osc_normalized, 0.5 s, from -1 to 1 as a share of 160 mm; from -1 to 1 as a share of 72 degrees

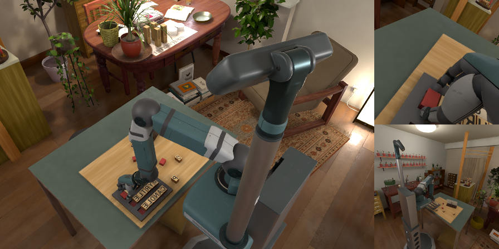R 485 203 38, -2 28 -96, 100 2 -1, 18, tips 15 24 124, 15 69 125, 6 43 68. Base. Camera -181 559 1247, 45 -53 -72, -75 -66 3

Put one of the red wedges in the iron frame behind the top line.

[-0.001, 0.000, 0.005, -0.006, 0.003, 0.007, 0.57, -0.002, -0.040, 0.006, -0.002, 0.038, 0.004, 0.000, 0.000, 0.000, 0.000, 0.000, 0.000]
